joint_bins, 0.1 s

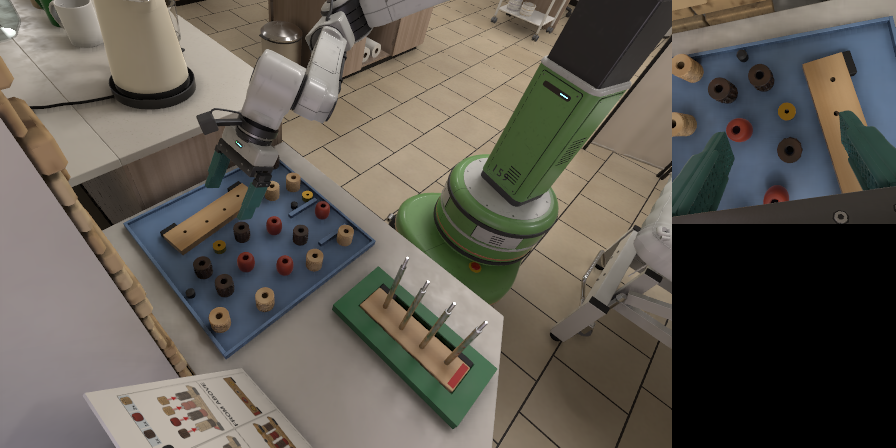R joints 55 58 -99 110 38 -70 -137, 905 17 856, 48 14 -87, 28 -96 0, 91. Torso joints 432. Base. Camera 1004 497 1366, -38 -52 -77, -88 47 11

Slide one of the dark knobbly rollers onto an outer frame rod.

130 123 124 125 123 132 127 137 128 128 128 128
